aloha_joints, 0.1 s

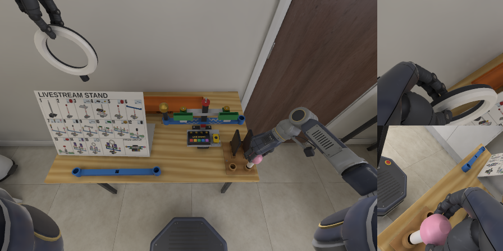R joints 67 55 -93 70 94 -84 -104, 403 -287 138, -1 -1 -100, -27 96 -1, 42, tips 15 17 124, 24 74 125, 6 74 125, -10 43 56, -22 41 51. L joints 55 97 -53 71 74 -92 14, 577 362 578, 0 0 -100, -100 -1 0, 16, tips 15 -30 125, 24 -60 126, 6 -61 125, -10 -43 56, -22 -42 51. Torso joints 714. Base. Head 0 55. Camera 106 0 804, 57 0 -82, 0 -100 0
[0.957, 1.700, -0.916, 1.241, 1.294, -1.604, 0.239, 0.17, 0.015, -0.030, 0.125, 0.024, -0.060, 0.126, 0.006, -0.061, 0.125, -0.010, -0.043, 0.056, -0.022, -0.042, 0.051, 1.177, 0.967, -1.619, 1.227, 1.641, -1.473, -1.814, 0.43, 0.015, 0.017, 0.124, 0.024, 0.074, 0.125, 0.006, 0.074, 0.125, -0.010, 0.043, 0.056, -0.022, 0.041, 0.051, 0.714, 0.000, 0.000, 0.000, -0.001, 0.963]

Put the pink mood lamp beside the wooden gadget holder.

[0.957, 1.701, -0.916, 1.241, 1.294, -1.605, 0.239, 0.01, 0.019, -0.058, 0.114, 0.020, -0.041, 0.118, 0.005, -0.051, 0.121, -0.010, -0.043, 0.056, -0.021, -0.042, 0.051, 1.172, 0.957, -1.621, 1.211, 1.635, -1.466, -1.827, 0.28, 0.016, 0.035, 0.121, 0.023, 0.066, 0.124, 0.005, 0.066, 0.123, -0.010, 0.043, 0.056, -0.021, 0.041, 0.052, 0.714, 0.000, 0.000, 0.000, -0.001, 0.963]
